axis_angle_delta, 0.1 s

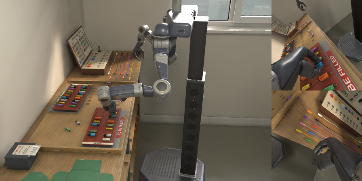R 343 -378 135, -43 0 -90, 90 0 -43, 20, tips 15 30 124, 24 64 125, 6 64 125, -10 40 66, -21 39 59. L 329 410 66, 0 -4 -100, -16 99 -4, 13, tips 15 -32 124, 24 -59 126, 7 -59 126, -10 -41 59, -21 -41 53. Base. Camera -183 1812 965, 23 -87 -44, -97 -25 -1

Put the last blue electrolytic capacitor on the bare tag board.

right rotation: 1.00 0.01 -0.05 0.1; gripper: 2.0; thumb: 0.0 -0.1 0.0; index: 0.0 0.0 0.0; middle: 0.0 0.1 0.0; ring: 0.0 0.0 0.0; little: 0.0 0.0 0.0
left position: 0.0 0.0 -0.8; gripper: 0.0; thumb: 0.1 -0.7 -0.2; index: -0.1 0.4 -0.1; middle: 0.0 0.3 -0.1; ring: 0.0 0.0 0.0; little: 0.1 0.0 0.0
base: 0.0 0.0 0.0
